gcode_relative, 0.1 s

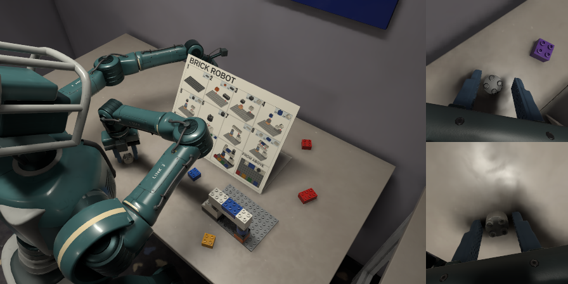R 254 145 18, 0 0 -100, 90 -43 0, 45. L 713 175 52, 40 -33 -86, -62 -78 1, 46. Base. Camera 48 -581 856, 42 52 -74, 77 -64 -2

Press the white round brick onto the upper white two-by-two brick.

T1 G91 G1 X-0.1 Y0.1 Z0.3
